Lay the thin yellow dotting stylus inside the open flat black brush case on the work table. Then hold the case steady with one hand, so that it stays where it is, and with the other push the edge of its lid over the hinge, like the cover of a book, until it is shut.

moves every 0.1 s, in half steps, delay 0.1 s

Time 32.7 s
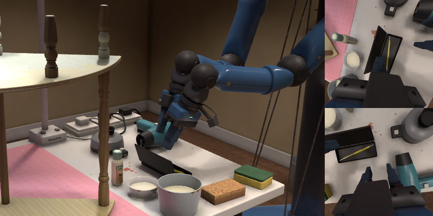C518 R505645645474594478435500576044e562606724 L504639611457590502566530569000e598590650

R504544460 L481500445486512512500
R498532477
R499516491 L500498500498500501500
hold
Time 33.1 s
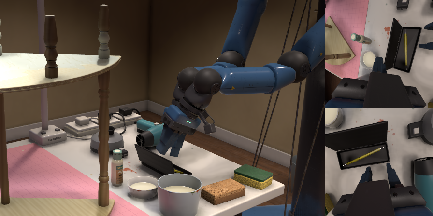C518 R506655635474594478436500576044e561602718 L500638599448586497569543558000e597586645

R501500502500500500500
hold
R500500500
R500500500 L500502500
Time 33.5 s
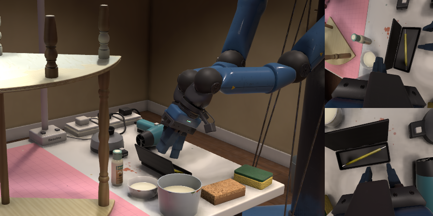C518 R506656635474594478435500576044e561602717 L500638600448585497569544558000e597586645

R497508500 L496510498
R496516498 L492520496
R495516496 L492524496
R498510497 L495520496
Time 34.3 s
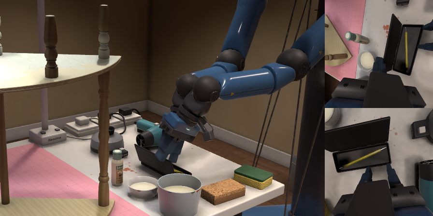C518 R505659634474594478436500576044e560601716 L500644600448586497569543558000e597585645

L530502525507500490500
L527504525509500491500
L526506523509500491500
L525508521507500490500
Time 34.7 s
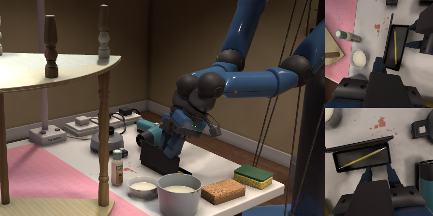C518 R505659634474594478435500576044e560601716 L506643605454589502571535561000e600590647

L524512520507500490500
L522516517509500491500
L519522516509500491500
L516524513507500490500
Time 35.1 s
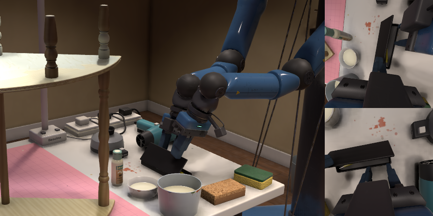C518 R505659634474594478435500576044e560601716 L511646610461592507573526562000e602592648

R504500502 L513522511507502490500
R506498505 L509520509505502494500
R507500507 L506516505503500498500
R507504507 L505510504
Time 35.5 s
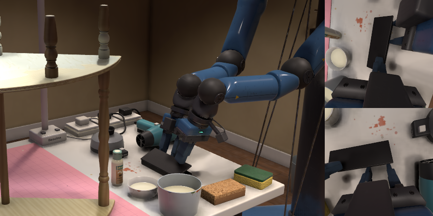C518 R506659635474594478435500576044e561602717 L514651612467594513575518563000e601592648

R504504502 L504506502
R498500497 L504508502
R495500496 L501512502
L501514502
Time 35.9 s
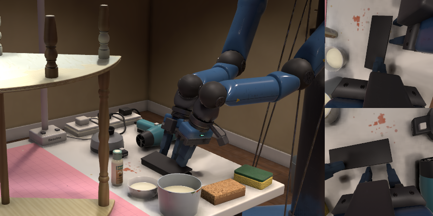C518 R506660635474594478435500576044e561602718 L515653613467594513575518563000e602592648

R499500498 L501516502
R499500498 L502522503
L503528505
R496502498 L502532506
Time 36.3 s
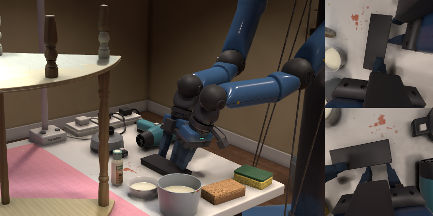C518 R506660635474594478435500576044e561601717 L515655613466593513575519563000e602592648

hold
R499502498 L503528505502500496500
R500502500 L504514502
R500500500 L504500502
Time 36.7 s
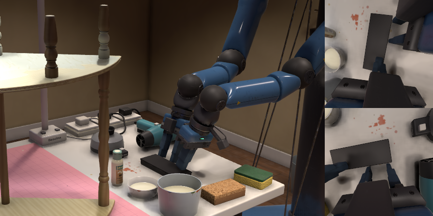C518 R506659635474594478435500576044e561601717 L515656613466593512575519563000e601592648

L503498500
R503498500 L501498502
hold
hold
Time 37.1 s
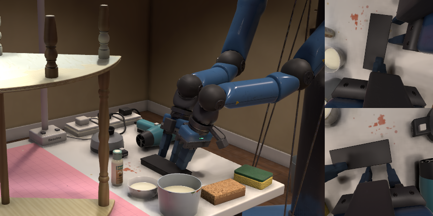C518 R506660635474594478435500576044e561602717 L515655613468594513575517563000e602592648

R505488507 L500482497
R509470513 L502460496500500500540
R513446522 L510438493500500500540
R514424530 L520422491500500500540
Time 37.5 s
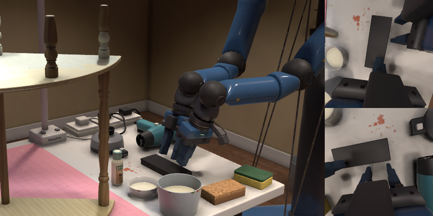C518 R507656636474594478435500576044e562603719 L515651612468594513575517563000e602593648

R509416537 L526416489500500500540
R504418537 L529422489500500500526
R501440529 L526444492
R498462518 L518466494
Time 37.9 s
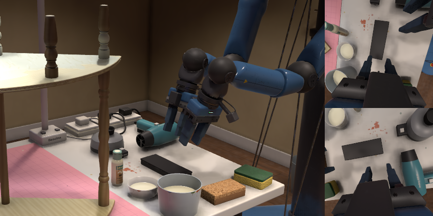C518 R510639644474594477435500576044e564606723 L521634610467594512575518564044e605594647

R499482508 L508484497
R498494501 L502494499
hold
hold
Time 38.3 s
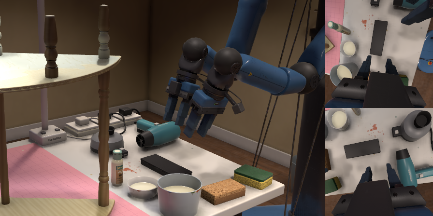C518 R509634646474594478435500576044e563606724 L523629609467594513575518564044e606595647

hold
hold
hold
hold
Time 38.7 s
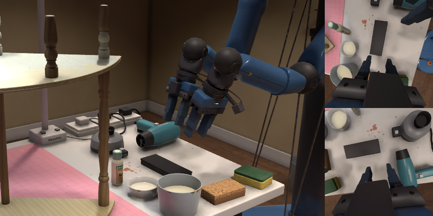C518 R509634646474594478435500576044e563606723 L523629609467594513575518563044e605595647

hold
hold
hold
hold
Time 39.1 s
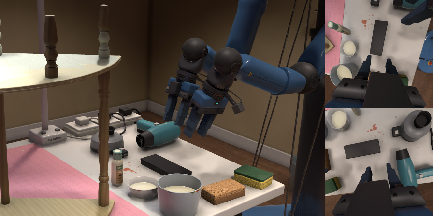C518 R509634646474594478435500576044e563606723 L523629609467594513575518563044e605595647

done
